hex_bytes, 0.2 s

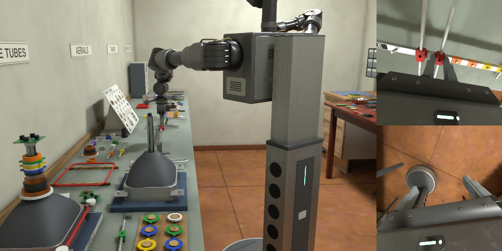R 447 203 1932, 0 100 0, 77 -1 64, 110. L -153 427 1838, 0 100 0, -1 0 100, 21. Base. Camera 516, 0 23 97, 100 2 0

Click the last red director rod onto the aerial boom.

800800800800800800000800800800800800800B65800800800
